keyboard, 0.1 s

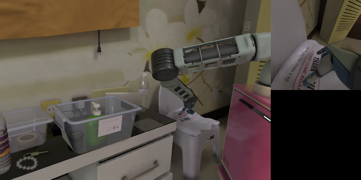R 357 478 1274, -30 86 42, 84 3 54, 61, tips 13 -11 103, 13 89 104, 5 37 63, -9 33 56, -18 32 50. Camera 809, 1 25 97, 100 -4 0

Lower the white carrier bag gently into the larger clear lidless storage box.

> d1 f4 w1
